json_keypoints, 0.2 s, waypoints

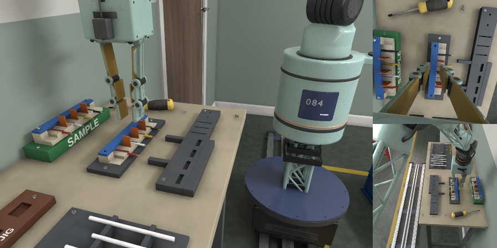R 663 -500 83, 0 0 -100, 6 100 0, 30. Base. Camera 1170 -202 336, -85 -27 -46, -29 96 -2
{"arm": {"points": [663.9, -500.1, 203.0, 661.7, -525.2, 83.0, 665.0, -475.0, 83.0]}, "base": [0.0, 0.0, 0.000]}

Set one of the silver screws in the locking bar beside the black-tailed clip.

{"arm": {"points": [643.9, -479.1, 208.0, 635.8, -502.9, 88.0, 651.1, -454.9, 88.0]}, "base": [0.4, -0.1, 0.000]}
